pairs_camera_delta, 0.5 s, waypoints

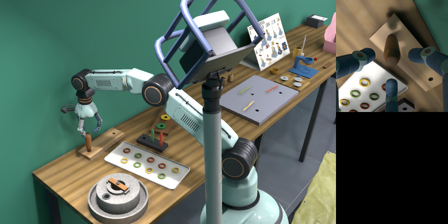R -354 81 1699, -5 84 55, 29 -51 81, 50, tips 0 -33 146, 28 17 147, -29 16 147. Base. Camera 1140, 4 -84 -54

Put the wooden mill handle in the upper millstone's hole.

position x=-3 y=+64 z=+41 rotation rx=+0.0 ry=+0.0 rz=+0.1 grip=+1 thumb thumb_x=+0 thumb_y=-1 thumb_z=+0 index index_x=+0 index_y=+0 index_z=+0 middle middle_x=+0 middle_y=+0 middle_z=+0
